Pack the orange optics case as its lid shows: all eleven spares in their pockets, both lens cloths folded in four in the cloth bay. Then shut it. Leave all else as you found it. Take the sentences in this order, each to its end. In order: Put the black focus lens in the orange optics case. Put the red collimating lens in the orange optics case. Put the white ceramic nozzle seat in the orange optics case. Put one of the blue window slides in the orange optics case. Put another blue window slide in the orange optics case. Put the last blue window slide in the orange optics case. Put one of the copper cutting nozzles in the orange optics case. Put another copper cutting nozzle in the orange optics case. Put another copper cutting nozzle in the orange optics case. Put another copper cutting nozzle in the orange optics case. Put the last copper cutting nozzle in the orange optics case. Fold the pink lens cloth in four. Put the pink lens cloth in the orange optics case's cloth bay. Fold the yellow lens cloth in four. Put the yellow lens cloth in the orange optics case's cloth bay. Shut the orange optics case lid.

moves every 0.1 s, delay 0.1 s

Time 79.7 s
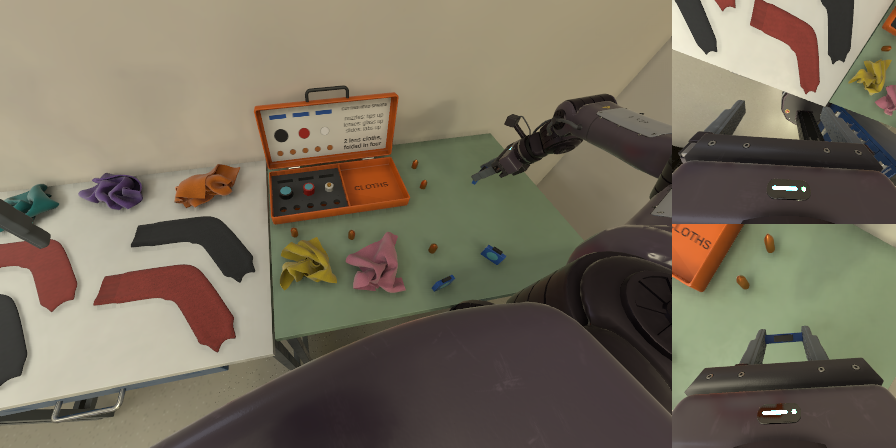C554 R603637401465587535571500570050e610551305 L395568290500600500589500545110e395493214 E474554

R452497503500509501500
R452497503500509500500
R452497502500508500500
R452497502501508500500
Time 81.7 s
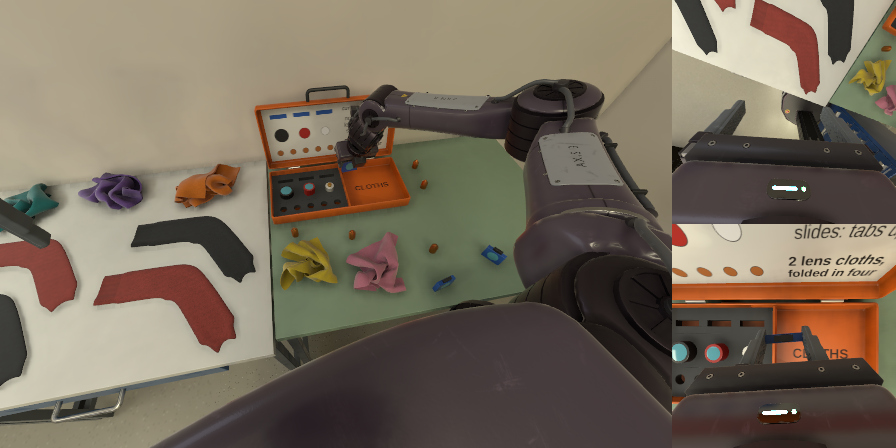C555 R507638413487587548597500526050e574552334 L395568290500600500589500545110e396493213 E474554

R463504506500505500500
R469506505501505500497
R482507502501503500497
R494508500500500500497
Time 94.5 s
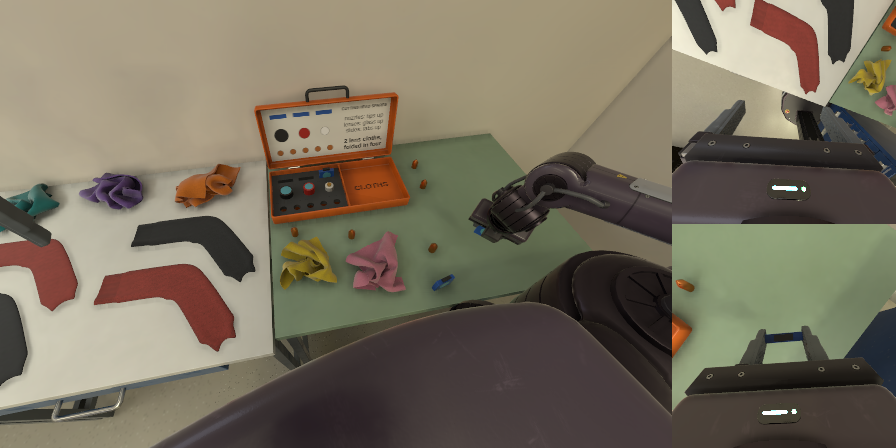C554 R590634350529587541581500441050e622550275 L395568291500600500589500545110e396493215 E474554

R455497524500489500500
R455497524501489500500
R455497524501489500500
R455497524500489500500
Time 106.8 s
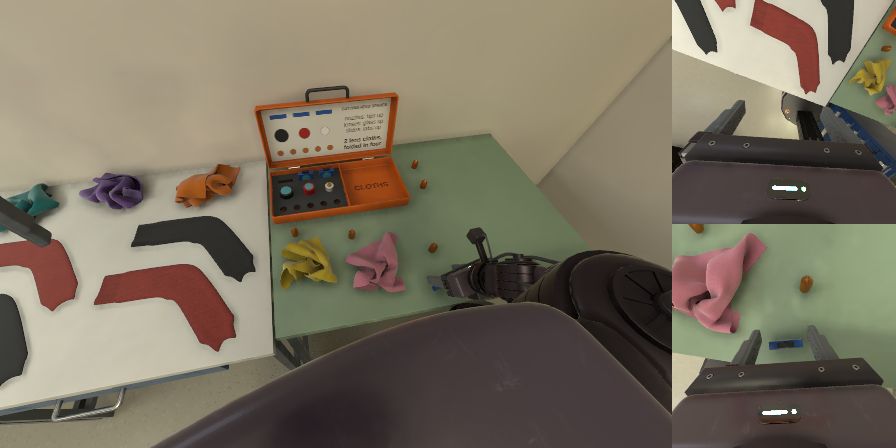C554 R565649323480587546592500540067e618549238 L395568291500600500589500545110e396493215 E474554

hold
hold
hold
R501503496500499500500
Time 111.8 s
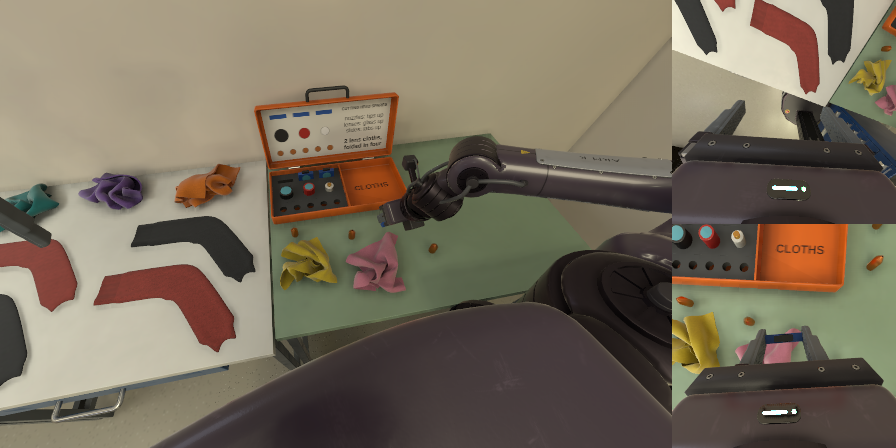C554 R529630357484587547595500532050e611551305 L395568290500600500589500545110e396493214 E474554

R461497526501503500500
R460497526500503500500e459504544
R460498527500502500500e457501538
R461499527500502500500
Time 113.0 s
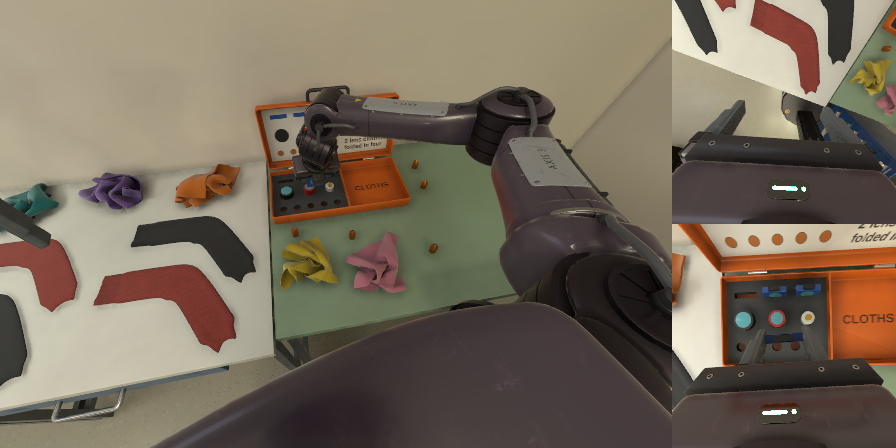C555 R481632391489587548597500523050e562556338 L395568290500600500589500545110e396493213 E474554

R466502524
R466503523500501501500
R467504523500502501500
R467506524
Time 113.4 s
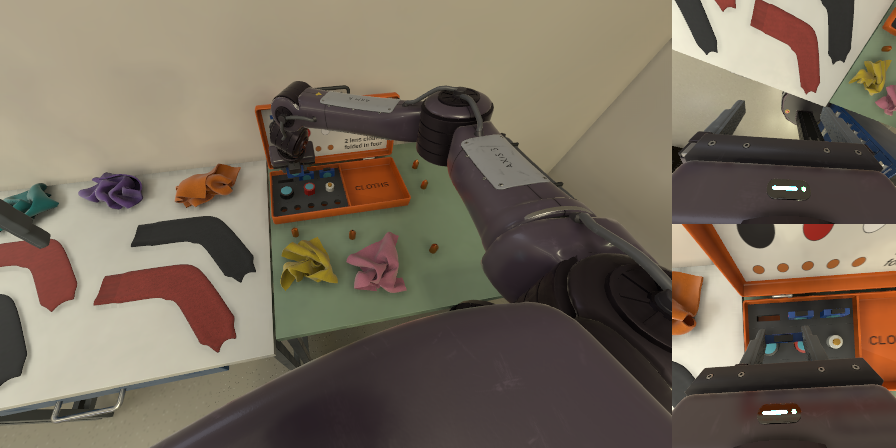C555 R466633402490587548598500520050e543556339 L395568290500600500589500545110e397493213 E474554

R474509519501501500500
R486513511
R497515505
R502516501
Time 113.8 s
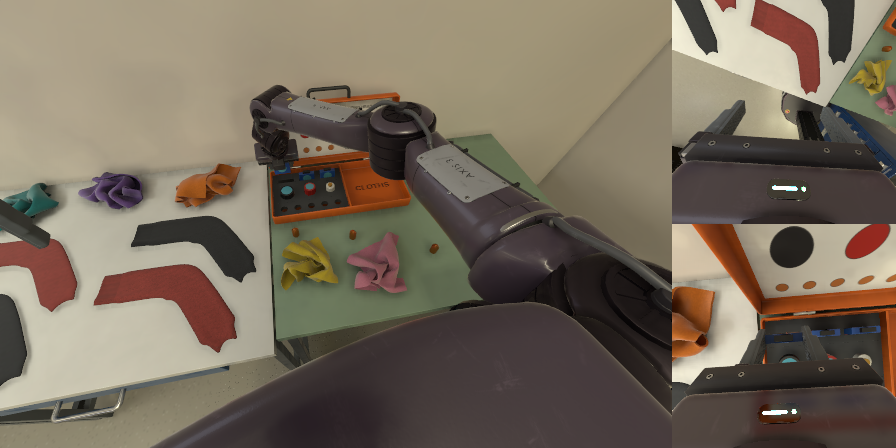C555 R456639410491587549598500519050e524559334 L395568290501600500589500545110e397493213 E474554

R503513500
R502510499
R502508499
R501508499
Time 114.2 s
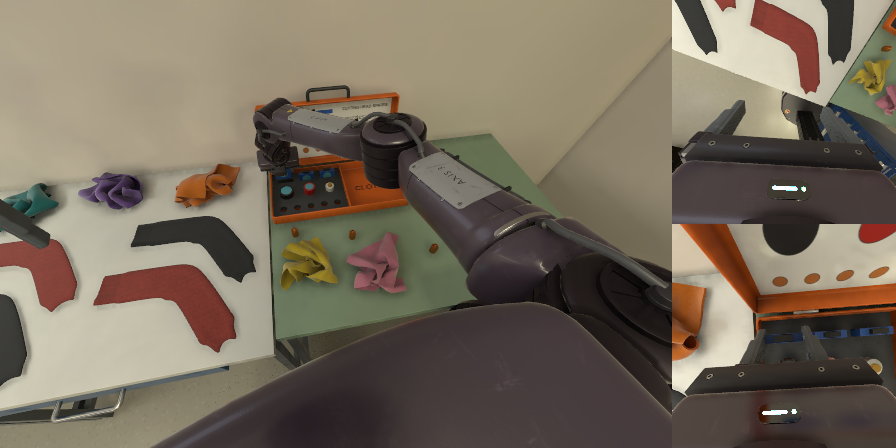C555 R456644410490587549598500519050e521563333 L395568290500600500589500545110e397493213 E474554

R502507499
R502505498
R502502498
hold
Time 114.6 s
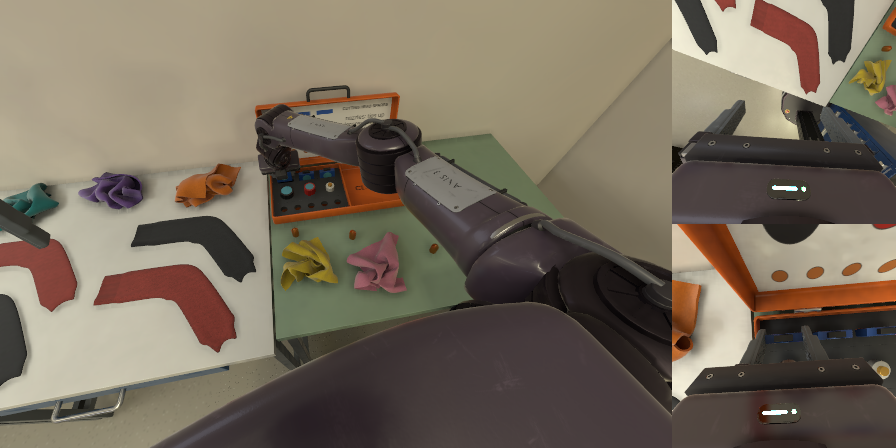C555 R456648410490587549598500519050e520564332 L395568290501600500589500545110e397493213 E474554

hold
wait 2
R503498498
R504498497
hold
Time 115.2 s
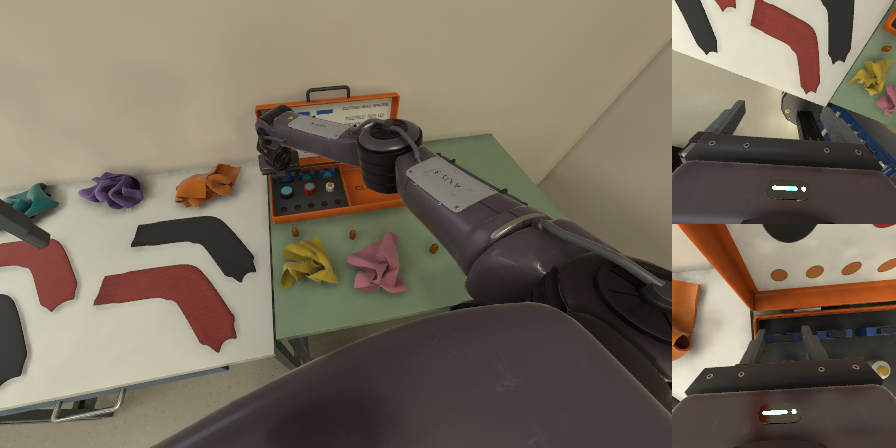C555 R456647410490587549598500519050e520565332 L395568290501600500589500545110e397493213 E474554

R502498498
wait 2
R502499499
hold
R502500500
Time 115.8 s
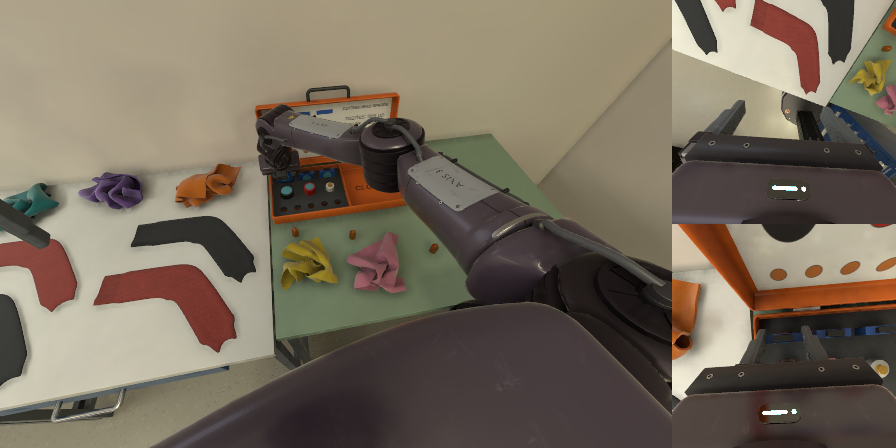C555 R457647410490587549598500519050e521564333 L395568290501600500589500545110e397493213 E474554

R502500500500501500500
hold
R502499499
hold
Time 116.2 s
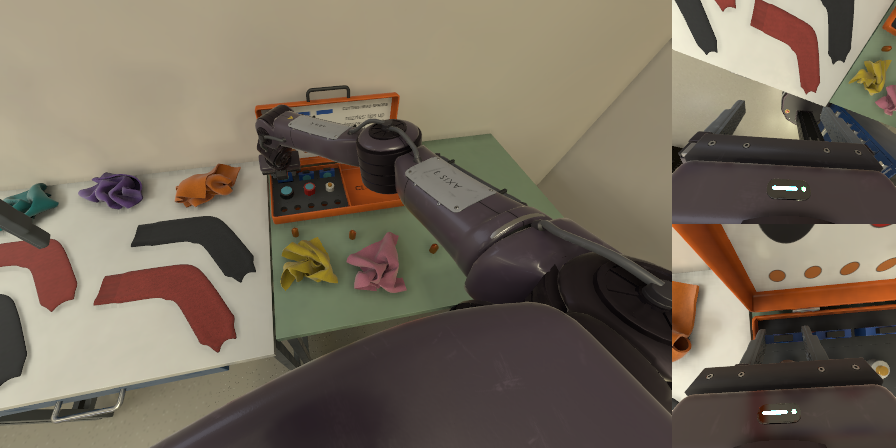C555 R457648410491587549598500518050e520565332 L395568290501600500589500545110e397493213 E474554

hold
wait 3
R502500498
R502501498
R502502498
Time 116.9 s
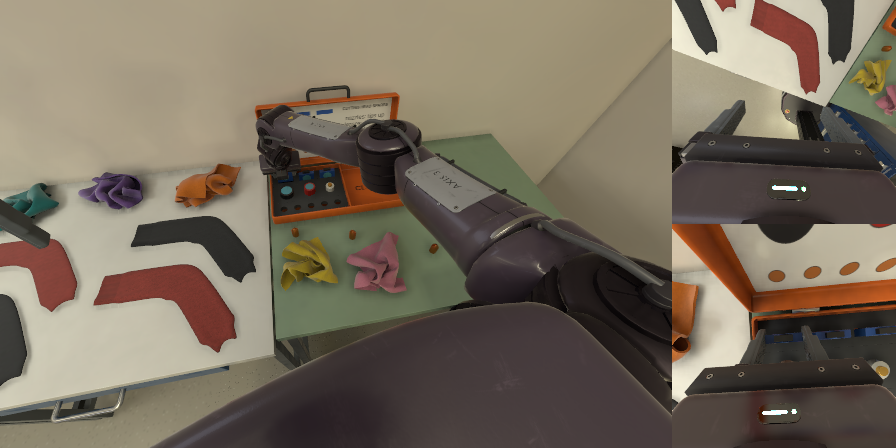C555 R457648411491587549598500518050e520565332 L395568290501600500589500545110e397493213 E474554

R502503498
R502503498
R501503499
R501504499
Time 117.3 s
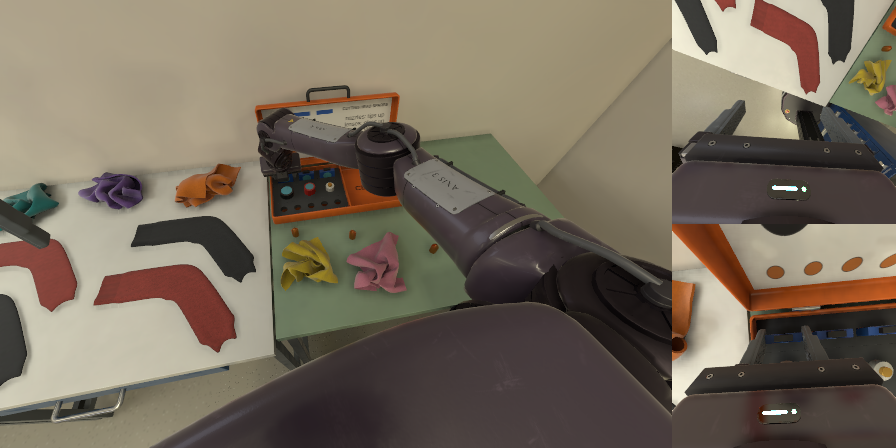C555 R457650410491587549598500518050e520566332 L395568290501600500589500545110e397493213 E474554

R502504498
R502502498
R502501498
hold
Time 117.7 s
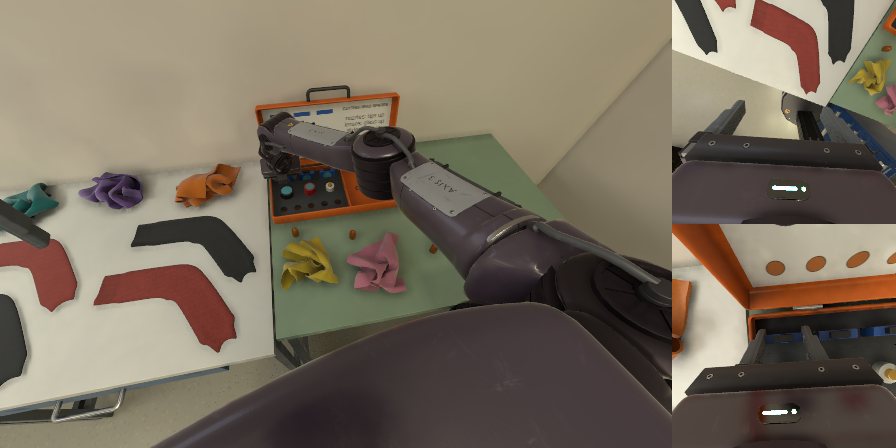C555 R457652411491587549598500518050e518567331 L395568290501600500589500545110e397493213 E474554

hold
R502499498500500500510
R502499498500500500508
hold
hold
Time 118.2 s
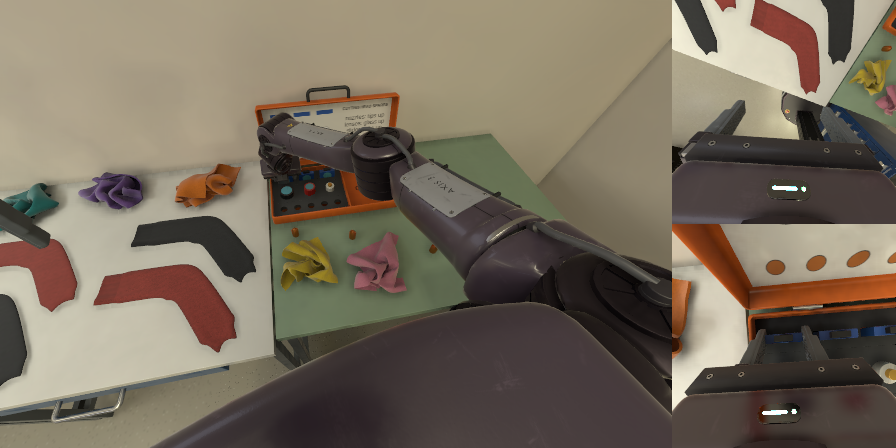C555 R457652411491586549598500518051e518567331 L395568290501600500589500545110e397493213 E474554

hold
hold
hold
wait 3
R502492499
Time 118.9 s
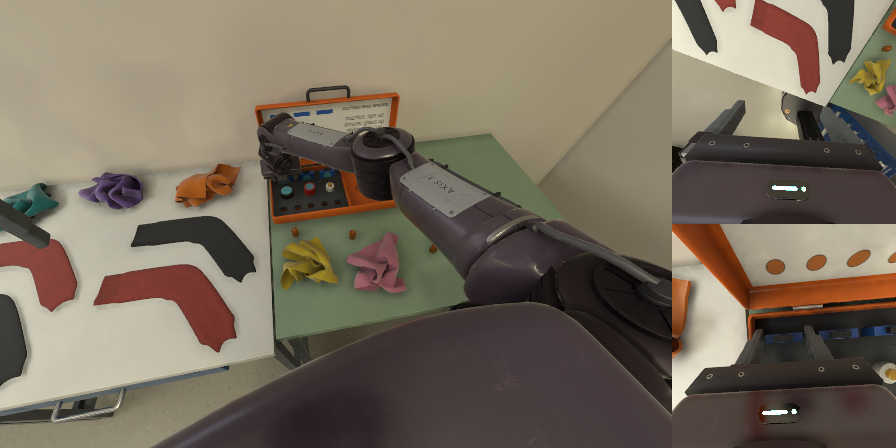C555 R457652411491587549598500518058e518567331 L395568290501600500589500545110e397493213 E474554

R502485498
R503477498
R504472496
R505472487
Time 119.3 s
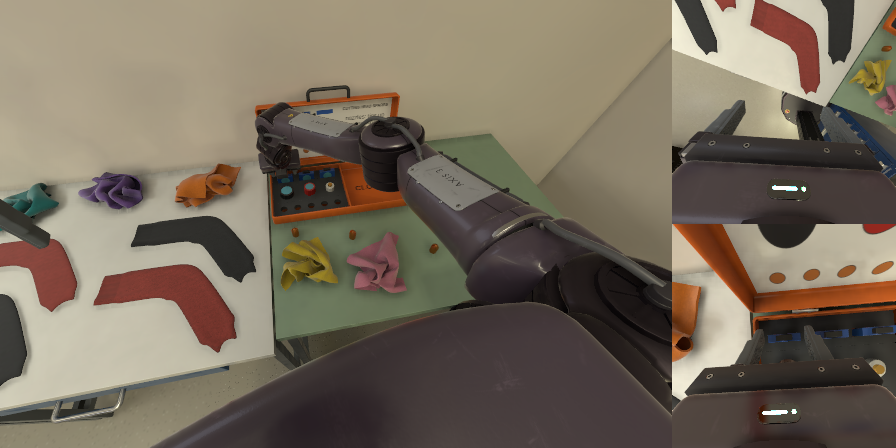C555 R457644410491586550598500518058e521564333 L395568290501600500589500545110e397493213 E474554

R507477476500499500500
R510487466500498500500
R511495458499497500500
R511500455499497500500
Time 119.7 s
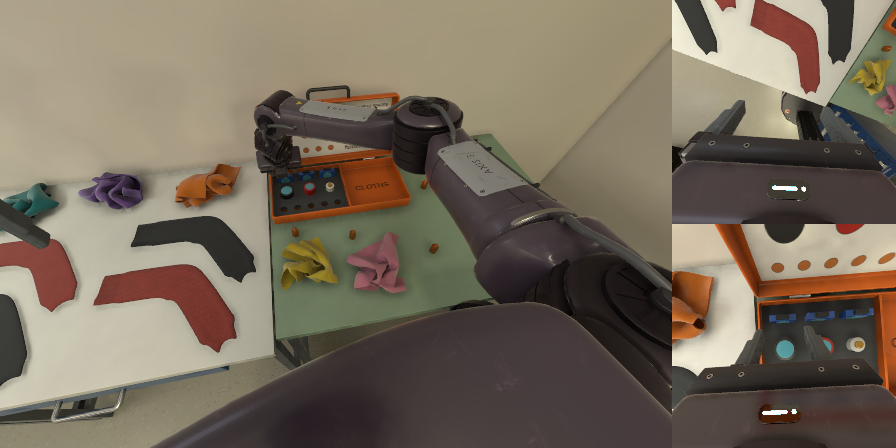C555 R460636399490586550598500520058e533559337 L395568290501600500589499545110e397493213 E474554

R511500455500498500500e522499503
R512500454500498500500
R511500454499497500500
R511501454499497500500
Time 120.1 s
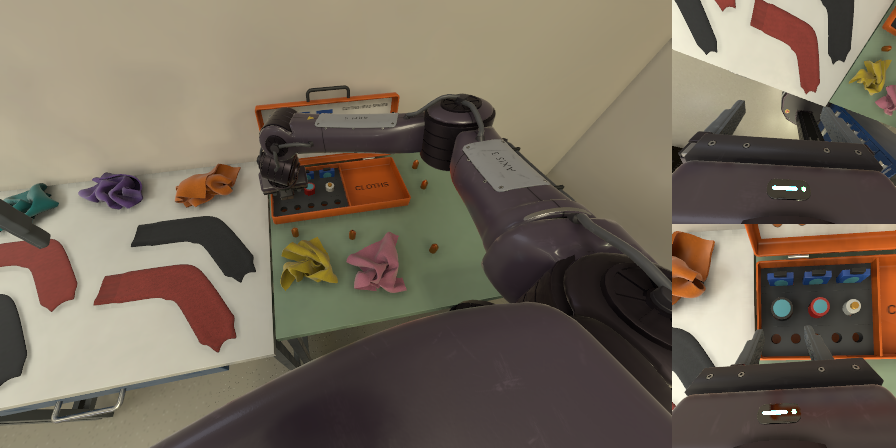C555 R464636379487586549597500524058e545559339 L395568290501600500589499545110e397493213 E474554

R511502456499498500497
R509509465499499499497
R507516475500499499497
R505516484
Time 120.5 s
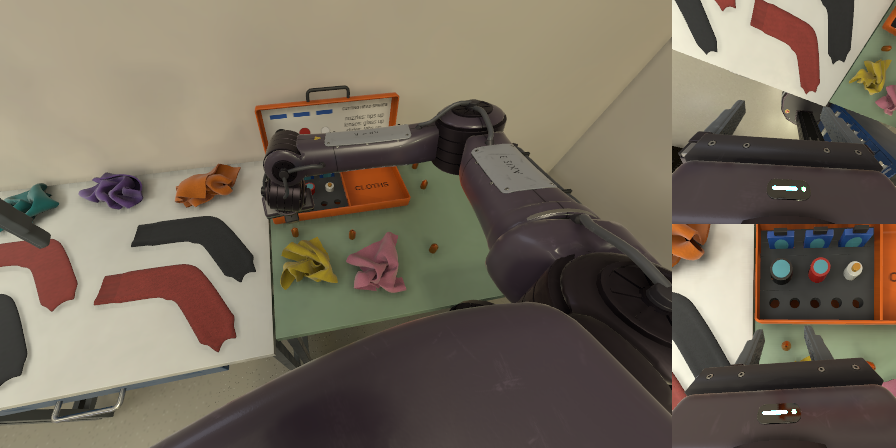C554 R468640362486586548596500527055e549562338 L395568290501600500589500545110e396493214 E474554

R503512491500500500497
R502506496
R501501498500500500497
hold
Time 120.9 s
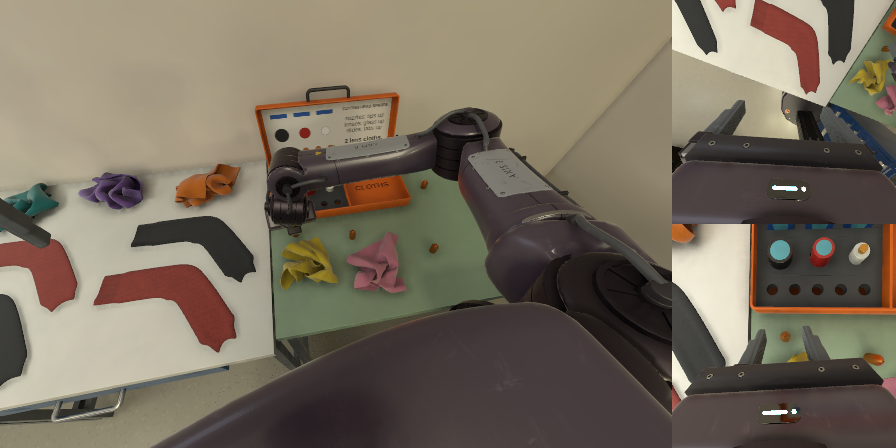C555 R469643359486586548596500527049e550564338 L395568290501600500589500545110e396493213 E474554

R501499499500500500497
hold
R501499500500500501497
hold
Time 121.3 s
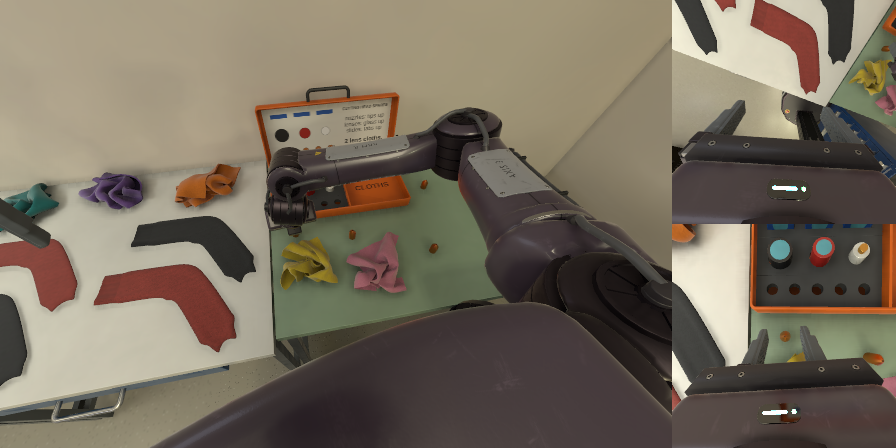C555 R469643359486586548596500527043e549564338 L395568290501600500589500545110e397493213 E474554

R501500499500500500497
hold
R501502499500500500497
R501509499
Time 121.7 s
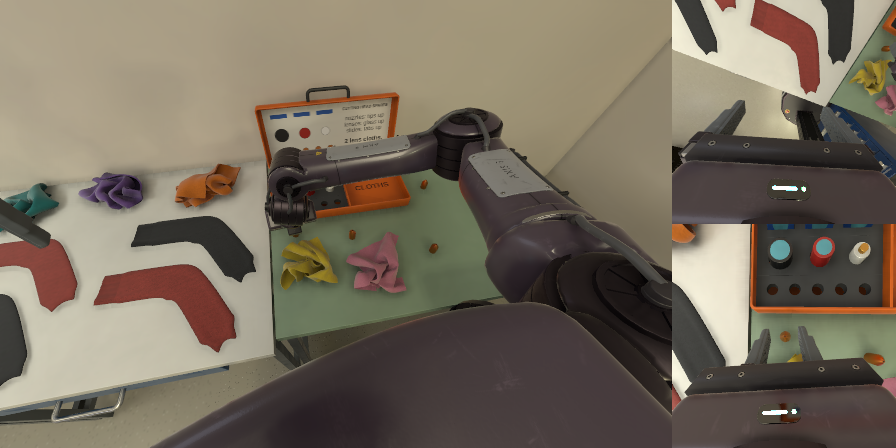C555 R469643359486586548596500527037e550564338 L395568290501600500589500545110e397493213 E474554

R501515500
R501516500
R501515499
R502516499
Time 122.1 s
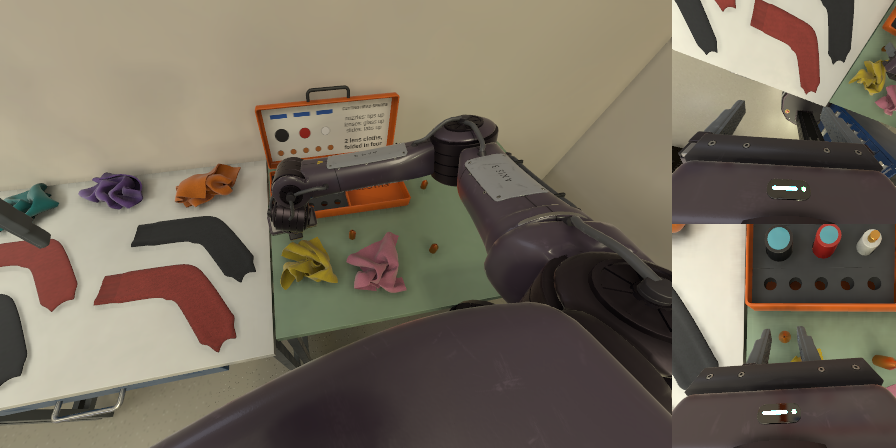C555 R469650360486586548596500527037e550566337 L395568290501600500589500545110e396493213 E474554

R502514499500500500497
hold
hold
hold
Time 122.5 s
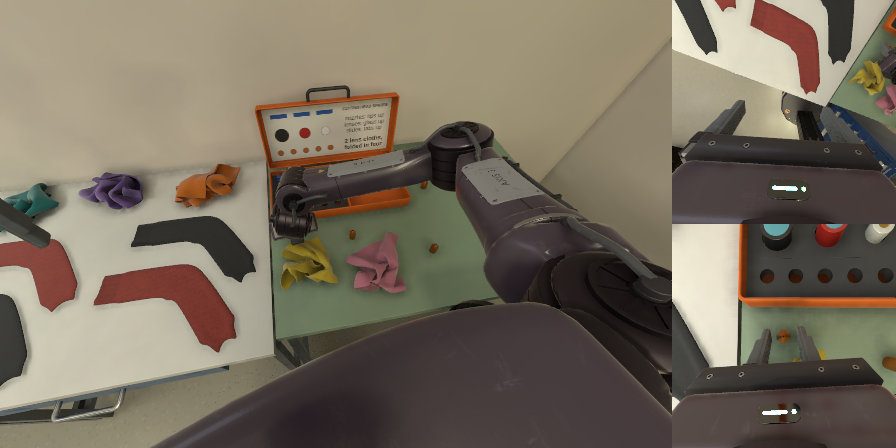C555 R469654359486586548596500527034e550568337 L395568290500600500589500545110e396493213 E474554

hold
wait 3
R500500500
hold
hold
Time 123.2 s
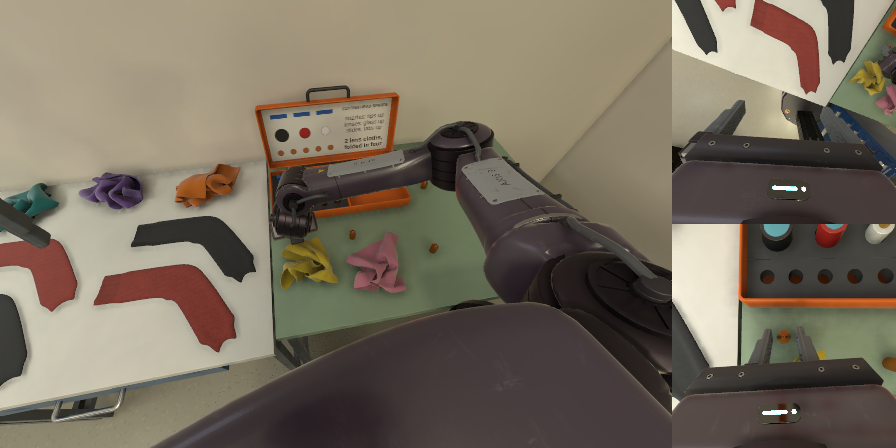C555 R469654360486586548596500527034e549568337 L395568290501600500589500545110e396493213 E474554

hold
R501500499500500500497
R500500499500500500497
hold
R501499500500500500497
hold
